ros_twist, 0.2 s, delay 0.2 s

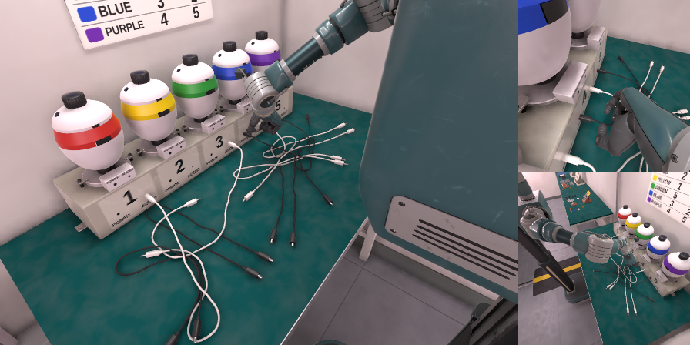R 587 -322 67, 45 14 -88, -11 -97 -21, 10, tips 16 30 106, 17 66 108, 7 44 69, -10 40 61, -22 40 56. Base. Camera 63 285 538, 51 -59 -62, -78 -63 -3

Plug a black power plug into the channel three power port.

twist: {linear: {x: -0.039, y: 0.002, z: 0.013}, angular: {x: 0.00, y: 0.00, z: 0.00}}
gripper: {position: 0.009}
thumb: {thumb_x: 0.000, thumb_y: 0.000, thumb_z: 0.000}
index: {index_x: 0.000, index_y: 0.000, index_z: 0.000}
middle: {middle_x: 0.000, middle_y: 0.000, middle_z: 0.000}
ring: {ring_x: 0.000, ring_y: -0.002, ring_z: 0.005}
little: {little_x: 0.004, little_y: 0.000, little_z: 0.005}
cmd_vel: {linear: {x: 0.000, y: 0.000}, angular: {z: 0.00}}
